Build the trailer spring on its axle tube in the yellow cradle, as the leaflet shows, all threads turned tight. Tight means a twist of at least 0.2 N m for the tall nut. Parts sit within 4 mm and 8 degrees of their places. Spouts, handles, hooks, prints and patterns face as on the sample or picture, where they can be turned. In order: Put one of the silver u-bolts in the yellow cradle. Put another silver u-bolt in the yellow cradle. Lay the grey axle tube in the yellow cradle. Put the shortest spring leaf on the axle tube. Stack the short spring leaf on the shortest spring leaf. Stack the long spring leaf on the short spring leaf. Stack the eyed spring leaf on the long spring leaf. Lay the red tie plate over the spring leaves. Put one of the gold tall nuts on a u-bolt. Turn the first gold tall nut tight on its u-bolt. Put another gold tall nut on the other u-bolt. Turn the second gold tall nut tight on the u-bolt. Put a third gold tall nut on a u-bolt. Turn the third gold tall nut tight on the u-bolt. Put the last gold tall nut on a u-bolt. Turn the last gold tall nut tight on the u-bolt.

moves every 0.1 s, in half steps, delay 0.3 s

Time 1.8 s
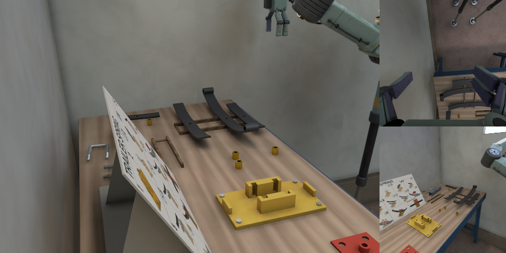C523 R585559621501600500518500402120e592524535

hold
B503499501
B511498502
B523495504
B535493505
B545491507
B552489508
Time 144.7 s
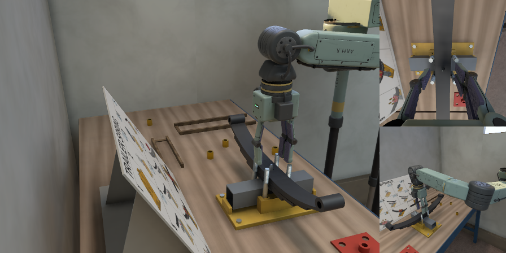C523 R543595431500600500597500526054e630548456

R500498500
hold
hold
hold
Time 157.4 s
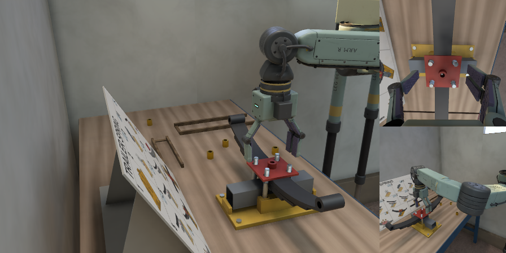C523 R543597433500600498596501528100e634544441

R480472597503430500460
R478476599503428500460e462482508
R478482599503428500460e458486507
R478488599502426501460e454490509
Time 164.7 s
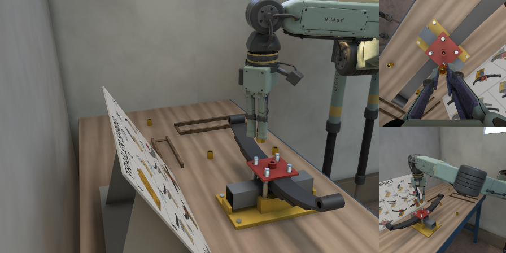C523 R537583434500600500452500412016e626532445

R501502486499492502500
R501500496
hold
hold
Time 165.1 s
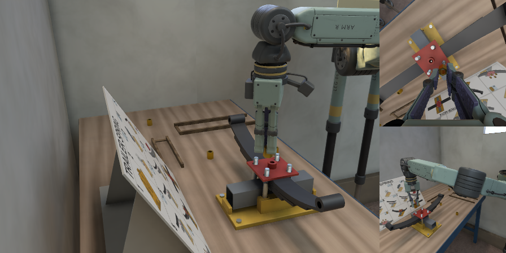C523 R538586424500600499469500405016e626533445

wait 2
R500502500501500498500
R500504497
R500508497
R500510500e499512494
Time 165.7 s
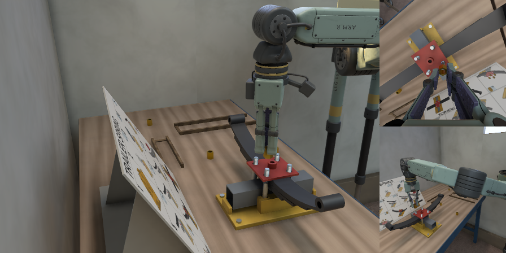C523 R538586423500600499470499405016e626533445

R500510500
R500510500
R500510500
R500510500
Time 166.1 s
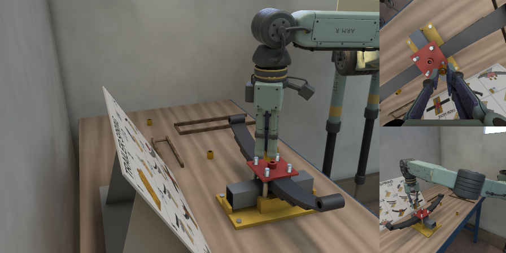C523 R538588423500600500470500405016e626535444

R500510500
R500512500
R500512500
R500510500
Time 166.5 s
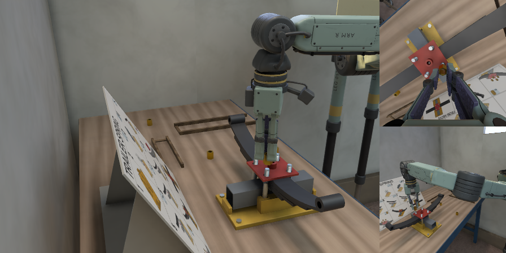C523 R538590423500600500470500405016e626536444

R500510500
R500510500
R500510500
R500512500
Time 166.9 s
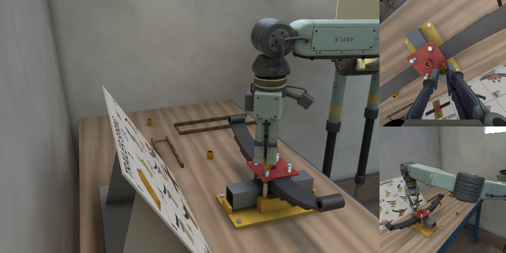C523 R538592423500600500470500405016e626537443

R500512500
R500510500
R500508500
R500510500
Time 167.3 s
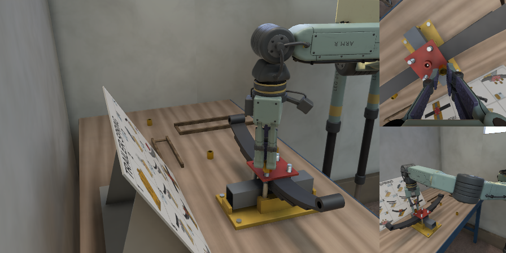C523 R538595423500600500470500405016e626538443

hold
R500498500
hold
hold
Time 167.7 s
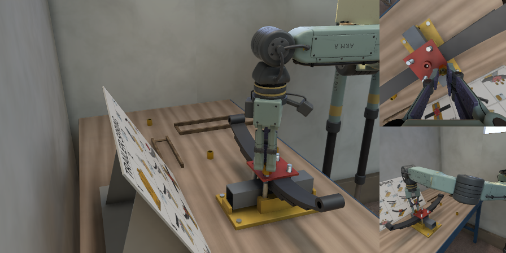C523 R538596423500600500470500405016e627539443

hold
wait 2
R502496501501544498500
R503496503500588497500
R505496504500606497500
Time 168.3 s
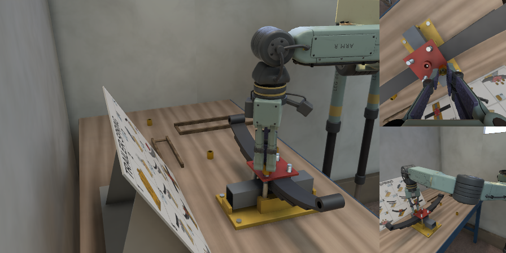C523 R538596423500600500470500405016e627539443

R506496502501604498500
R506496502501606498500
R506496502501608498500
R507496501501606498500
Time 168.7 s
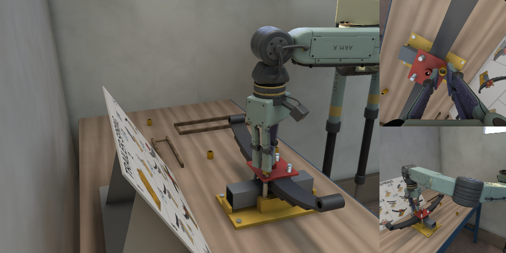C523 R538596424501600499420500440016e627541442

R506496499503606497500
R506496499500606497500
R504496498500606497500
R505496497501606498500e498518496
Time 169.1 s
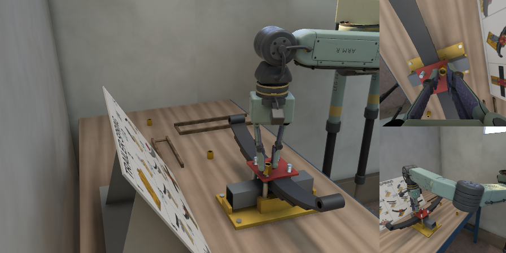C523 R539596424500600499401500515016e628544441

R505496497501608498500
R504496495501608498500
R504496495501606498500
R501496496500608500500
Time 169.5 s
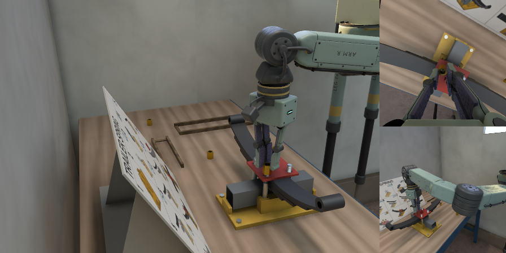C523 R540596423500600500442500581016e628548440

R501496496500606500500
R501496496501604498500
R499496494501606498500
R498496496501606498500e496486502
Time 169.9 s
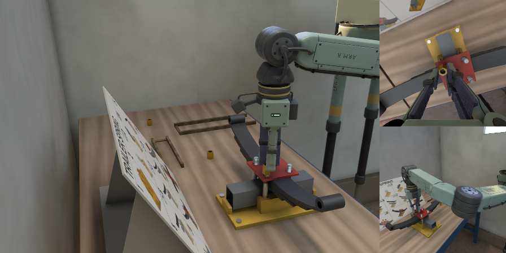C523 R540596423500600499519501598016e628550440

R498496496501606498500
R497496497501606498500
R497496497501608498500
R498496499501608498500
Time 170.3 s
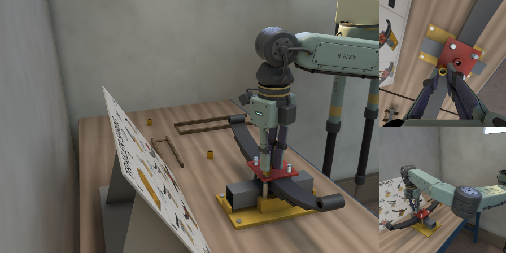C523 R540596422500600499583500556016e627550440

R497496500501606498500
R497496500500604497500
R497496500500604497500
R499496502501594498500
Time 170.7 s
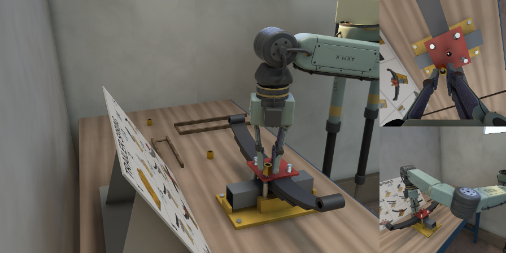C523 R539596422500600500598500478016e627551440

R499496502501578498500
R500496500500546500500
R500496500500522500510
hold
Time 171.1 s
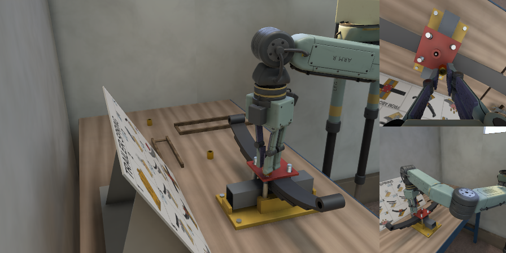C523 R538596422501600500559499419016e625553440

hold
hold
R499500502500492500500
R501500498502454501500
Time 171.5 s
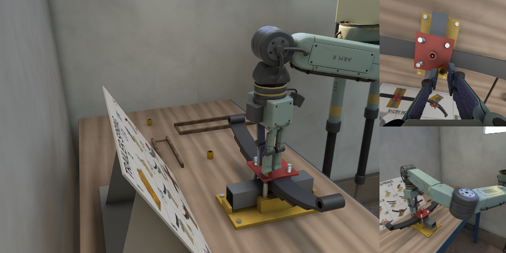C523 R538595422501600499545499411024e625553440

R503500497502412501500e506480502
R504502498500392500500e508462506
R504500498500388500500
R506500499500390500500
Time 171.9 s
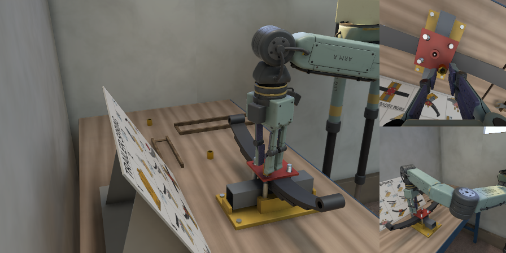C523 R539595422500600500565500424027e625552440

R507500498500388500500
R506500499499386502500
R504498501499388502500
R503500503500390500500
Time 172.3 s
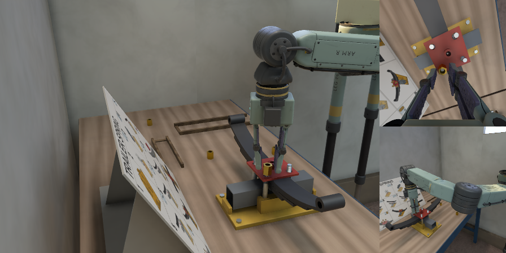C523 R539596422501600500599499485027e627547441

R503500503500388500500
R502500504502390501500
R503500505500388503500e506494499
R501500506499390502500
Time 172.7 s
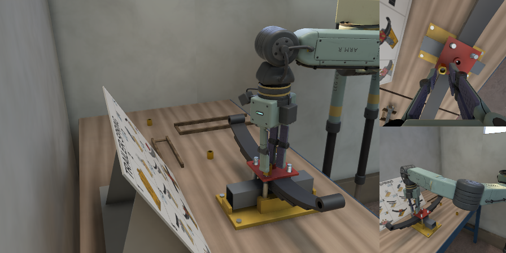C523 R540596422501600500570499572027e628543441

R499500504500388500500
R499500504500390500500
R499500504500388500500
R497500503500388500500
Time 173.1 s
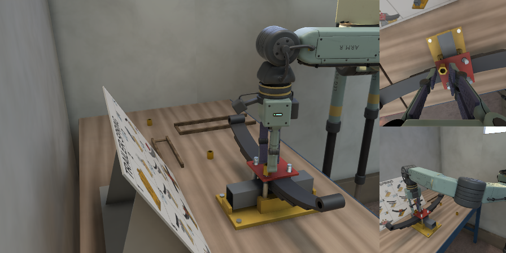C523 R541596423500600500503500600027e629541442

R496500502499390502500
R496498502499388502500e497490503
R496500502502388501500
R496500502502386501500e495510496
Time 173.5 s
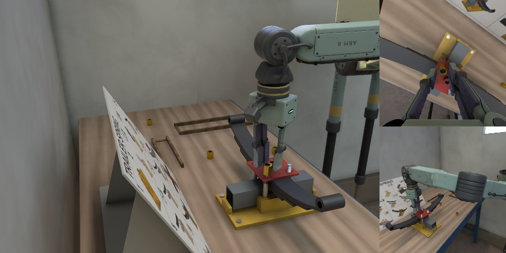C523 R540596424501600500421501561027e628536444

R496500499500390500500
R496500499500388500500e494496501
R496500499500392500500e497508497
R497500497500412500500e498512496
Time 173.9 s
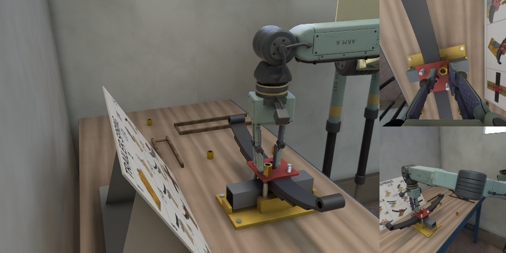C523 R539595424500600500402501483027e628535444

R498500496500436500483
R498500499500464500500
hold
hold
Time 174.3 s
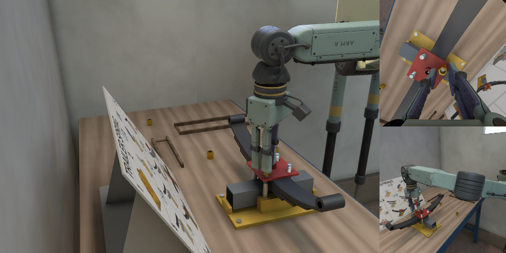C523 R538596423501600500437501422026e627536444

hold
hold
hold
hold
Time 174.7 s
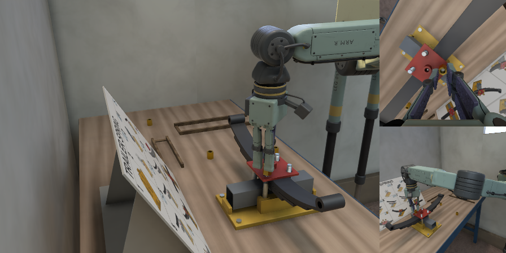C523 R538595423501600500445501416017e626535444

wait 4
R500502500
hold
hold
R502502501500546500500
R503502503500592500500
R505502504500608500500
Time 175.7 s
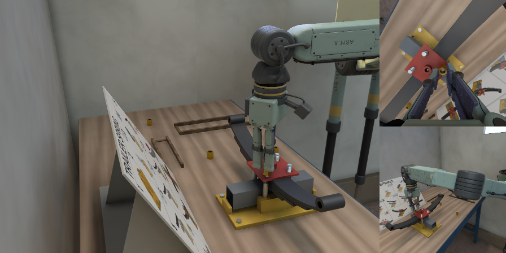C523 R538595423501600500445501416017e626535444

R505502504500608500500
R504502501501608498500
R504502501501610498500
R506502499501610498500
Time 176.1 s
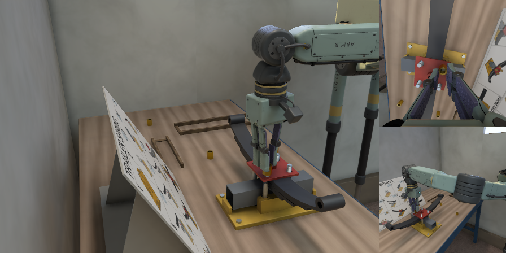C523 R539596424500600499406500465017e627538443

R506502499501610498500
R504502498501608498500
R504502498501608498500
R503502497501608498500
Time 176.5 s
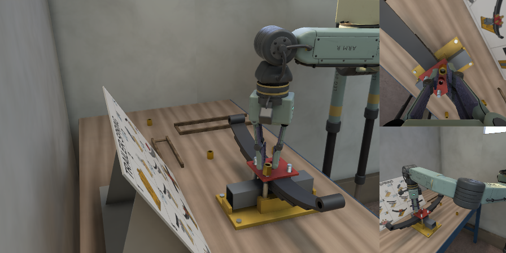C523 R540596424500600499411500545017e628542442

R503502497501608498500e497524495
R501502496501612498500
R501502496501610498500
R501502496501608498500
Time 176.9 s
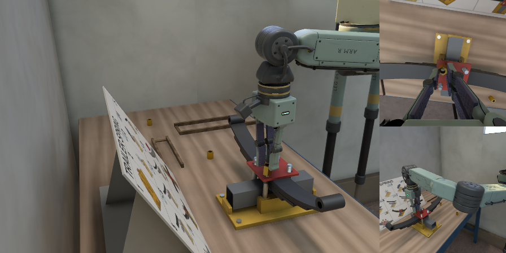C523 R540596423500600499471501596017e629545441

R498502496501608498500
R498502496501612498500
R498502496501610498500
R497502497501612498500
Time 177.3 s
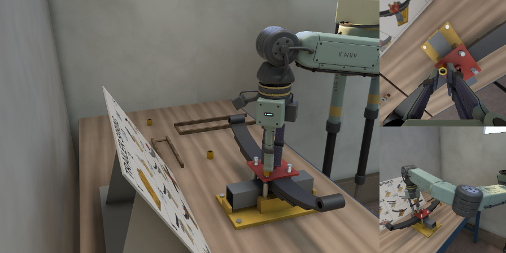C523 R540596422500600499550501587017e628549440

R497502497500608497500
R496502499500608497500
R496502499500610497500e492494501
R497502500500610497500e496484502
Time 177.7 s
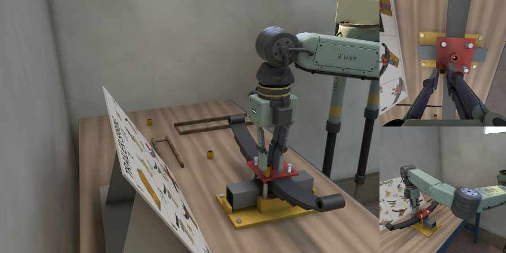C523 R540596422500600500597500522017e627551440

R497502503501608498500
R499502502501594498500
R499502502501576498500
R499502502500548500500
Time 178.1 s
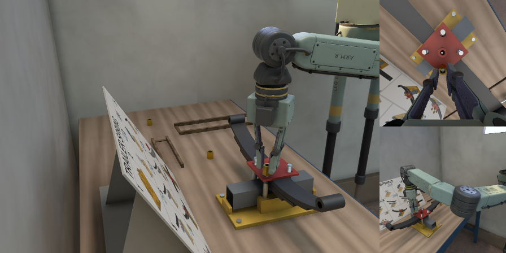C523 R539596422500600500583500444017e626550440

R500500500500522500510
hold
hold
R499500502
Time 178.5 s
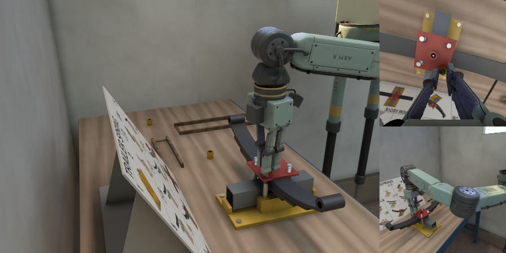C523 R538596422501600500547499412017e625551440

R499500502500492500500
R501500498500454500500
R503500497500412500500
R503500497499392502500
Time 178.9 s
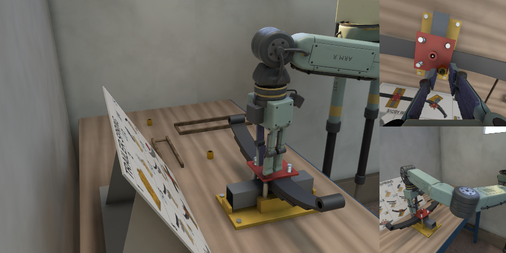C523 R538596422501600500547500412027e625551440

R504500498499388502500
R506500499502388501500
R506500499502388501500
R504500498500390500500
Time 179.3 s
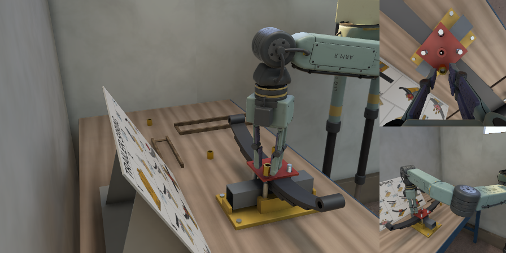C523 R539596422501600500590499457027e626550440

R504500501500386500500
R505500504500388500500
R505500504499388502500
R502500504499390502500
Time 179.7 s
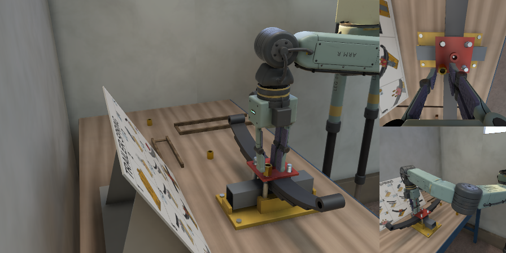C523 R540596422501600500596499528027e627547441

R502500504500390500500
R500500503500388500500
R499500504500388500500
R499500504500388500500
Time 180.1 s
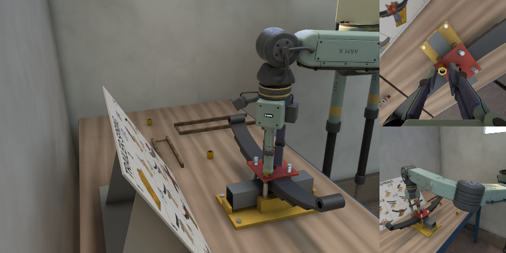C523 R541596422501600500533500594027e629544441

R498498506500388503500
R497500503499388502500
R497500503500388500500
R496500502500390500500
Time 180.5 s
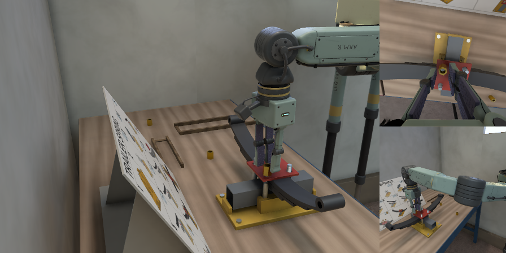C523 R540596423501600500452500588027e628540442

R496500502500388500500e497502500
R496500502499390502500
R496500499499388502500e496494502
R496498499500388500500e496500499
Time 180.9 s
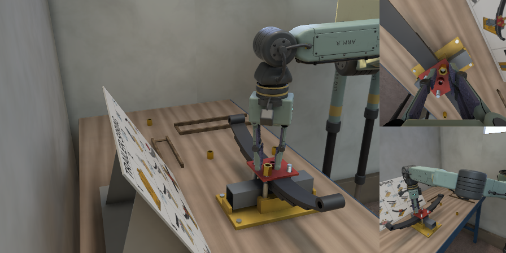C523 R540596424501600500403501523027e628535444

R496500499502392501500e495510496
R495502496500412500500
R498502496500436500482
R498500499500466500500
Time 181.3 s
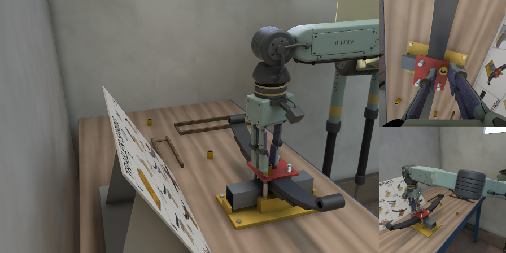C523 R539596424501600500418501443027e627535444

R500498500500488500500
hold
hold
hold
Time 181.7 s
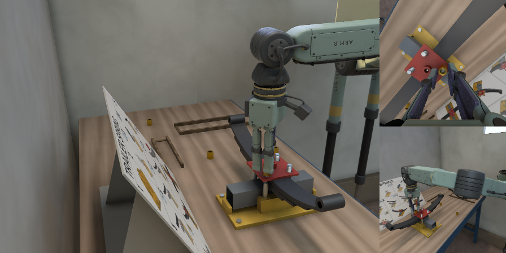C523 R538596423501600500446501416023e626535444

hold
hold
hold
hold
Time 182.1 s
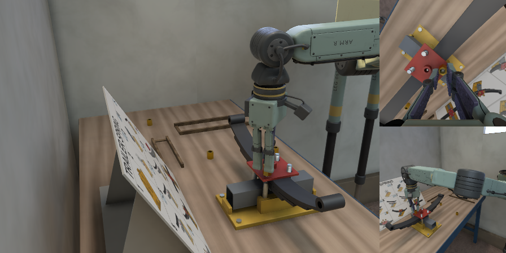C523 R538596423501600500446501416017e626534444

hold
hold
R502498501
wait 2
R503498503500544500500
R505498504500590500500
R505498504500608500500
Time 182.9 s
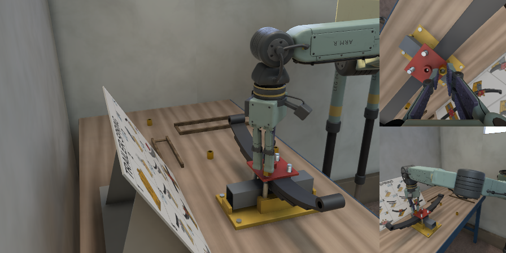C523 R538596423501600500446501416016e626534444

R506498502501610498500
R506498502501610498500
R506498502501610498500
R506498499501608498500
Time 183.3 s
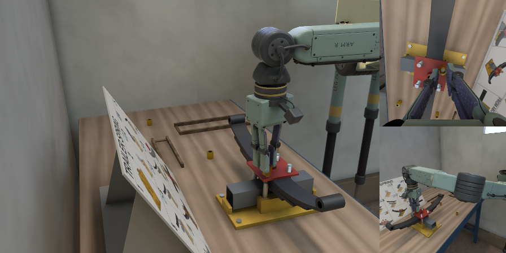C523 R539596424500600499407500464016e627537443

R506498499501610498500
R504498498501610498500
R504498498501610498500
R503498497501608498500
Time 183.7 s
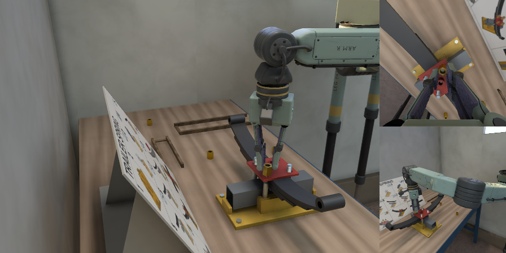C523 R540596424500600499410500543016e629541442

R503498497501608498500
R503498497501608498500
R501498496501612498500
R501498496503608500500e497522495
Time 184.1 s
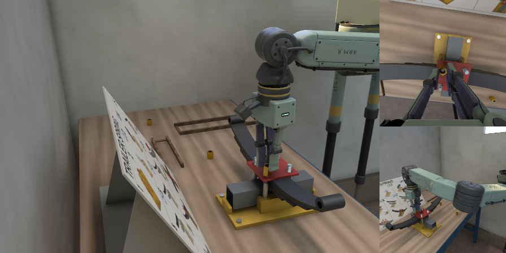C523 R540596423501600499470501595016e629545441

R500498497503608500500
R498498496501608498500
R497498497501610498500
R497498497501610498500
